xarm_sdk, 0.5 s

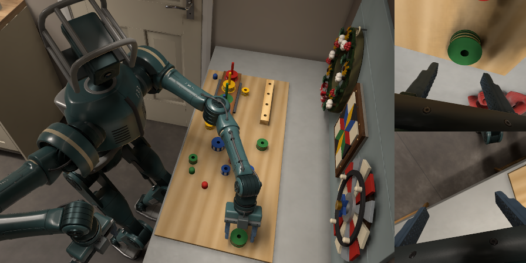R 291 -389 240, 0 0 -100, 0 100 0, 110. L 592 -107 77, 13 -35 -93, 94 34 1, 71. Base. Camera 660 -532 1121, -30 56 -78, 88 48 0
right.set_servo_cartesian([291.2, -389.3, 239.7, -180.0, 0.0, -180.0])
right.set_gripper_position(850)
left.set_servo_cartesian([592.3, -106.5, 77.5, 179.5, 21.8, 109.8])
left.set_gripper_position(548)
base.move(0.0, 0.0, 0.0)

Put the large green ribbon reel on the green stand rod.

left.set_servo_cartesian([589.7, -98.0, 62.8, 179.4, 21.7, 109.8])
base.move(0.0, -0.1, 0.0)
